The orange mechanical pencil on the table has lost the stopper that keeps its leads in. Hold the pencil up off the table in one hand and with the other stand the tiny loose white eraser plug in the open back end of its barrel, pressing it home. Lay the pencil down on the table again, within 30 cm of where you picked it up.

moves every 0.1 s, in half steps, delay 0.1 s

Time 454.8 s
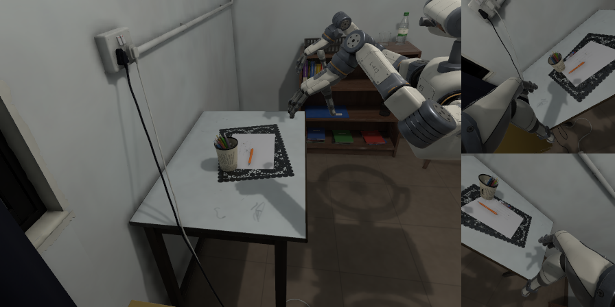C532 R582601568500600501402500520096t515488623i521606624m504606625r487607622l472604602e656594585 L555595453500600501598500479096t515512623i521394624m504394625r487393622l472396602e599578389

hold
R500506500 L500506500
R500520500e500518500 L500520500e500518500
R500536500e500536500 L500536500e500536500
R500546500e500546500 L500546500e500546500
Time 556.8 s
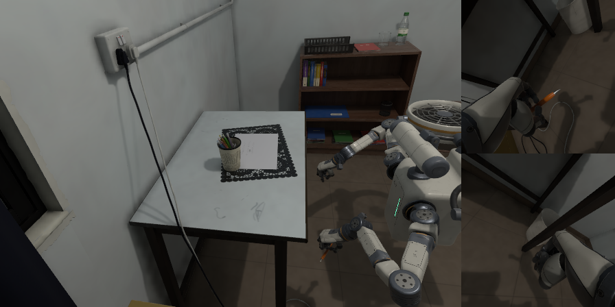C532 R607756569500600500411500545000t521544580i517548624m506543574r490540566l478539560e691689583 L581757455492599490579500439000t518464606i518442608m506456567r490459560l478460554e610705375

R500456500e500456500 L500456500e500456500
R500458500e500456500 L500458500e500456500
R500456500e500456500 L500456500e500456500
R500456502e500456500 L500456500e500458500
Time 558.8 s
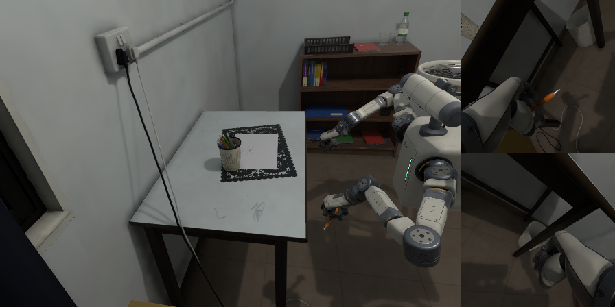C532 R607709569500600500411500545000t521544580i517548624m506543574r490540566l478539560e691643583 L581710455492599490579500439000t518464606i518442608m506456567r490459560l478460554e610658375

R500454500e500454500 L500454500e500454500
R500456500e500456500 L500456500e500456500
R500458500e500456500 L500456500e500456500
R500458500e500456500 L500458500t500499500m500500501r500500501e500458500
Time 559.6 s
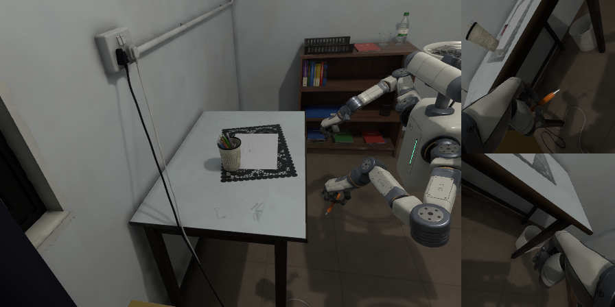C532 R607690569500600500411500545000t521544580i517548624m506543574r490540566l478539560e691624583 L581691455492599490579500439000t518464606i518442608m506457568r490459561l478460554e610639375

R500456500e500456500 L500456500e500456500
R500456500e500456500 L500456500e500456500
R500456500e500454500 L500454500e500456500
R500458500e500458500 L500458500e500458500
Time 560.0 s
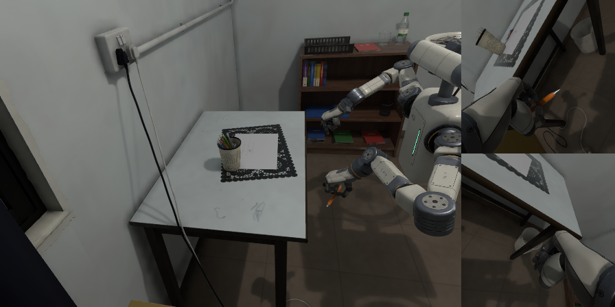C532 R607679569500600500411500545000t521544580i517548624m506543574r490540566l478539560e691611583 L581680455492599490579500439000t518464606i518442608m506457568r490459561l478460554e610627375

R500462500e500462500 L500462500e500460500
R500468500e498462500 L500468500e500462500
R498476500e496468502 L500476500e500470500
R500484500e498478502 L500484500e500480500
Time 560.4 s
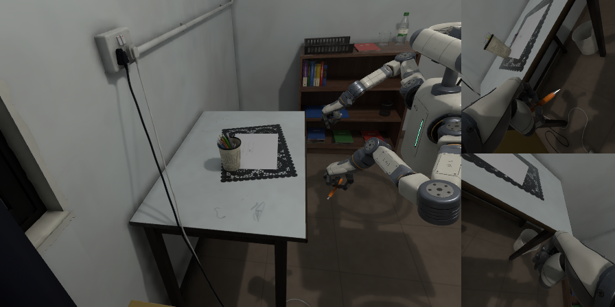C532 R607672569500600500411500545000t521544580i517548624m506543574r490540566l478539560e691605583 L581673455492599490579500439000t518464606i518442608m506457568r490459561l478460554e610621375

R500490500e500488500 L500490500e500488500
R500496500
hold
hold
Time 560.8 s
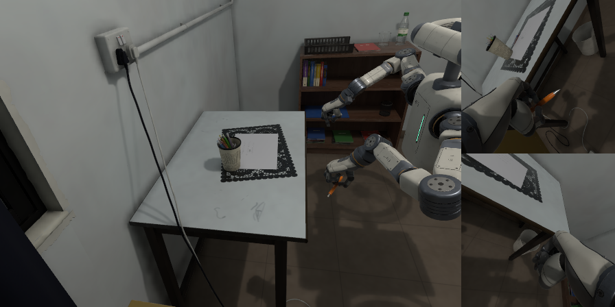C532 R606670569500600499411500545000t521544580i517548624m506543574r490540566l478539560e690602583 L581671455492599490579500439000t518464606i518442608m506457568r490459561l478460554e610618376

L496478504
L495456508
L489434517500498498500
L478422528500496498500
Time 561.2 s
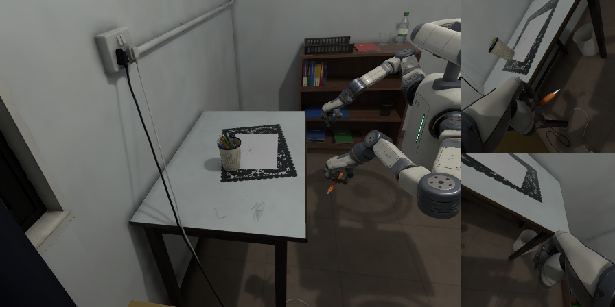C532 R606670569500600500411500545000t521544580i517548624m506543574r490540566l478539560e690602583 L581666456492599490579501439000t518464606i518442607m506457568r490459561l478460554e609617376

L461426541500496500500
L448436550500494500500
L440450557500492500500
L434464561500492500500
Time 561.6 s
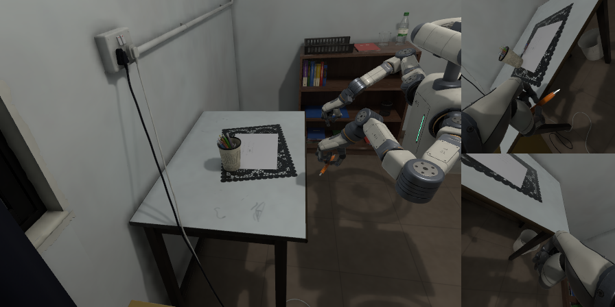C532 R607670569500600500411500545000t521544580i517548624m506543574r490540566l478539560e690602583 L573651464493599490581500442000t518464606i518442607m506457568r490459561l478460554e599611385

L431476563500494502500e457484573
L428486562500494502500e465484571
L426494562500492502500t501498499i501503498r500500499
L426502562500492502500t501497499m500499499
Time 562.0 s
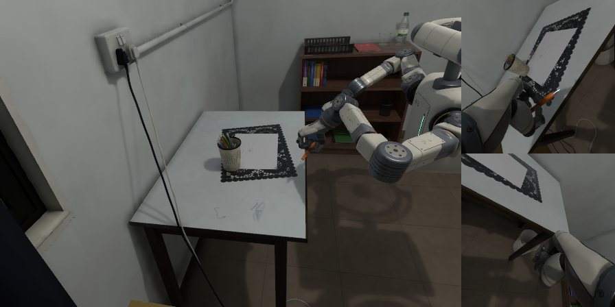C532 R606670569500600500411500545000t521544580i517548624m506543574r490540566l478539560e690602583 L558645477494599489584499446000t518464606i518442607m506457568r490459561l478460554e590608401

L426510562500492502500m500499498r500499498l501499499
L426520560500492502500t500496498i500504498r500499498l501499498
L426528558500492504500m500500498r500499498
L430536555500494504500m500500498r500499498l500499498
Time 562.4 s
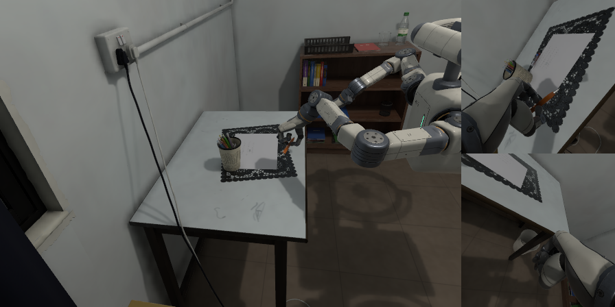C532 R606670569500600500411500545000t521544580i517548624m506543574r490540566l478539560e690602583 L541647492495599488588499452000t518464606i518442607m506456566r490458559l479459553e584609422

L434548553498494502500
L439558549500494502500
L451564540500496504500
L462564529500498504500
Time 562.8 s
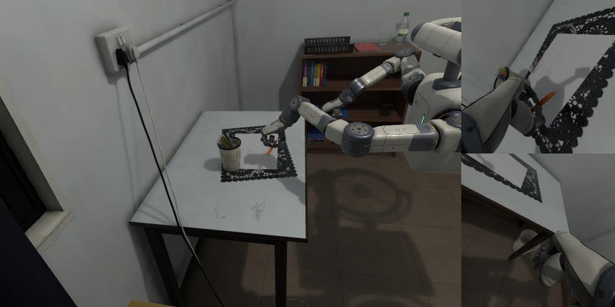C532 R606670569500600500411500545000t521544580i517548624m506543574r490540566l478539560e690602583 L527657503495599488590499456000t518464606i518442607m507456564r490457557l478458552e585614440

L477554516
L486538507
L494528500t500497499i501503498
L498524500t500499500i501502499m500500501r500501501l500501501
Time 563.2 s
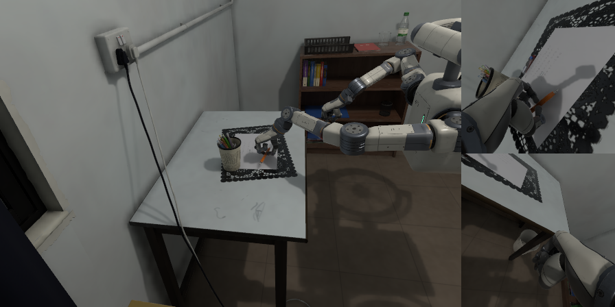C532 R606670569500600500411500545000t521544580i517548624m506543574r490540566l478539560e690602583 L523667507494599488590500456000t518464606i518442607m507456564r490457557l478458552e586618445

L500518500m500500502r500501502l500501502
L500510500i500502499m500500503
Lt500498499r500500502l501501502
L500502500
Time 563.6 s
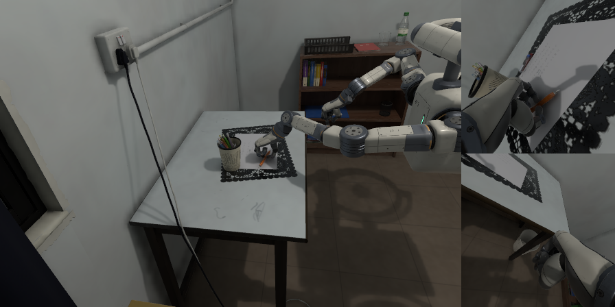C532 R606670569500600500411500545000t521544580i517548624m506543574r490540566l478539560e690602583 L523670507494599488590500456000t518464606i519442607m507456566r490458559l478459553e586620445

hold
hold
hold
Lt500499500i500501500
Lt500500501i500501500
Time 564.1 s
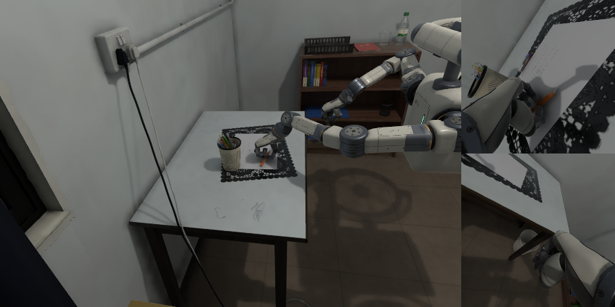C532 R607670569500600500411500545000t521544580i517548624m506543574r490540566l478539560e690602583 L523671507494599488590500456000t518464606i518442607m507456567r490458560l479460554e586620445

Lt500502500i500498500
Lt500505501i499496500
Lt500510500i499489499m500500502r500501501l500500501
Lt499509501i499491500r500500502l500500502
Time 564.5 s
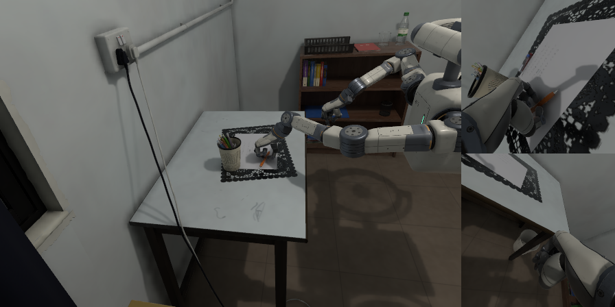C532 R607670569500600500411500545000t521544580i517548624m506543574r490540566l478539560e690602583 L523671507494599488590500456004t518467607i518439608m507456567r490458560l479460554e586620445

Lm500501505r499500503l500500503
Lt499502499m500501505r499500503
L500496500
L500492500m500500502r500500502l500500502e498488500
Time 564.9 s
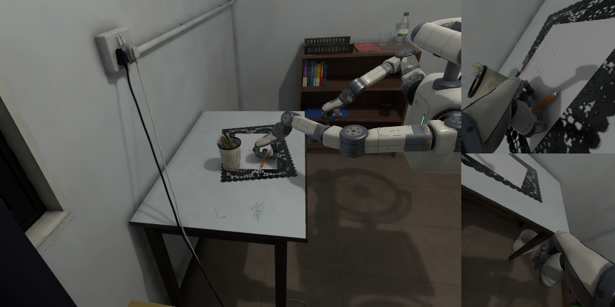C532 R606670569500600500411500545000t521544580i517548624m506543574r490540566l478539560e690602583 L523671507494599488590500456015t517474607i517432607m507457572r490458563l479460557e586620445

L500484500
L500476500r500501501
L502468496m500500501r500501501l501501501
L505458488
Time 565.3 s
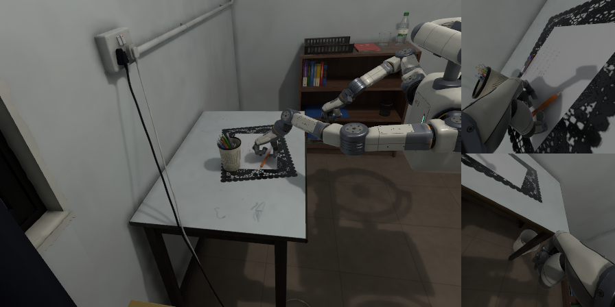C532 R606670569500600500411500545000t521544580i517548624m506543574r490540566l478539560e690602583 L523667507493599488590500456015t517474606i517432608m507457574r490459565l478460559e586617445

L508448471
L510438445
L510438423
L511448411
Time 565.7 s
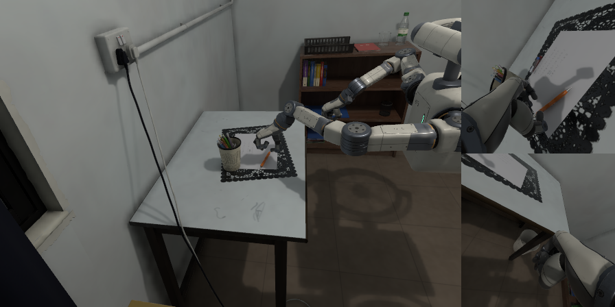C532 R606670569500600499411500545000t521544580i517548624m506543574r490540566l478539560e690602583 L524656500493599488590501456015t517474606i517432608m506457574r490460566l479461560e584613436

L511460409e505480409
L509470411e508484419
L507480427e511490435
L504490450
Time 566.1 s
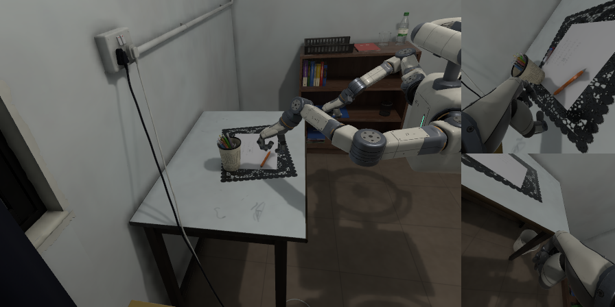C532 R607670569500600499411500545000t521544580i517548624m506543574r490540566l478539560e690602583 L527647481493599488590501456015t517474606i517432608m506457574r490460566l479461560e585609416

L502494472
hold
L500500498
hold
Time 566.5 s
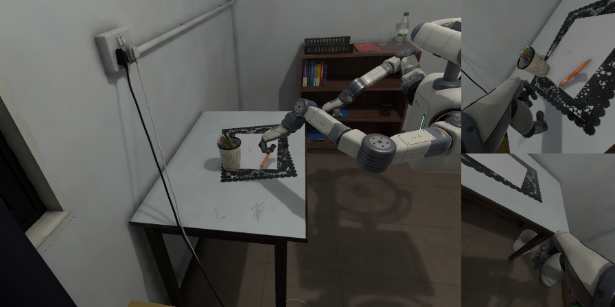C532 R606670569500600500411500545000t521544580i517548624m506543574r490540566l478539560e690602583 L527646474493599488590501456015t517474606i517432608m506457574r490460566l479461560e586608410

hold
hold
hold
hold
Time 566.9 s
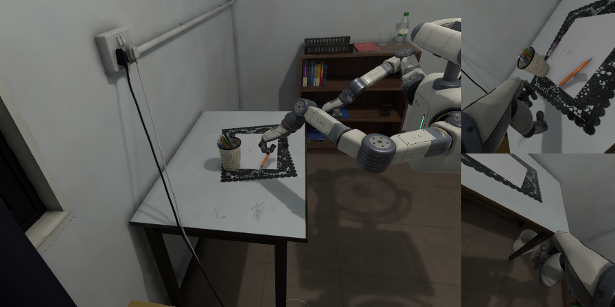C532 R606670569500600500411500545000t521544580i517548624m506543574r490540566l478539560e690602583 L527646474494599487590500456015t517474606i517432608m506457574r490460566l479461560e586608410

hold
hold
hold
hold
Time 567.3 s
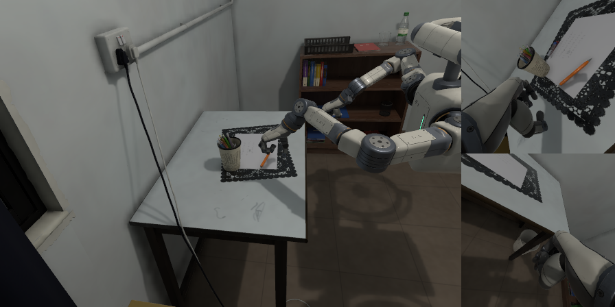C532 R606670569500600500411500545000t521544580i517548624m506543574r490540566l478539560e690602583 L527646474494599487590500456015t517474606i517432608m506457574r490460566l479461560e586608410

done
